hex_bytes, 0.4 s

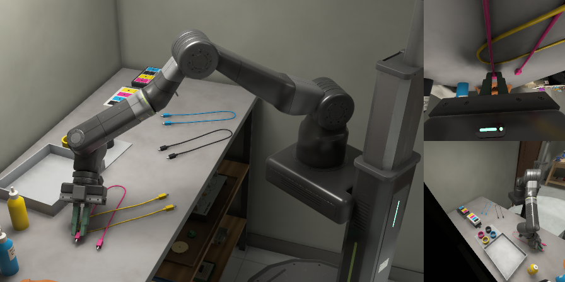R -335 945 1056, -7 71 -70, 99 0 -11, 11. Base. Camera 1810, 0 53 85, 100 -1 0

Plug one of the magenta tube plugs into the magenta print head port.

8478B04EC6E18A06BAFFF800800800
